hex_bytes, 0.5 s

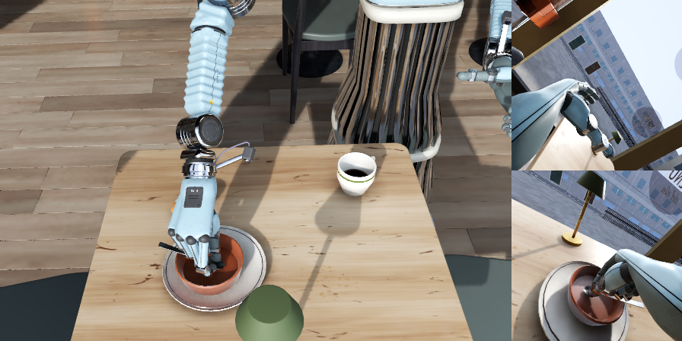R -105 790 582, 17 98 -1, -18 2 -98, 0, tips 19 75 127, 17 100 126, 6 62 80, -10 65 57, -22 63 51. L 406 554 768, -93 -15 -35, -35 2 94, 108, tips 16 -23 126, 25 -155 127, 7 -155 127, -11 -156 122, -28 -156 103. Camera 826, -2 69 72, 100 3 0

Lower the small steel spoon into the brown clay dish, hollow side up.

7FB8067FE800800800FFF800800800800800800800800800800800800800800800800800801800800800000800800800800800800800800800800800800800800800
